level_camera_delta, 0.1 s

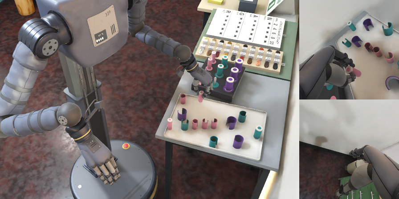R -174 952 616, 0 100 0, 74 0 -67, 96, tips 15 -12 123, 21 106 124, 4 106 125, -13 107 122, -28 104 102. L 210 1114 1107, 0 100 0, -93 0 37, 13, tips 14 -30 124, 24 -58 126, 6 -59 125, -10 -40 62, -21 -40 56. Base. Camera 1234, -2 72 69, 100 3 0

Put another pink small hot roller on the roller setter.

R500500501 L510478543500500500487t502488497i498508498m500505498r500500497l500500498 B500500500
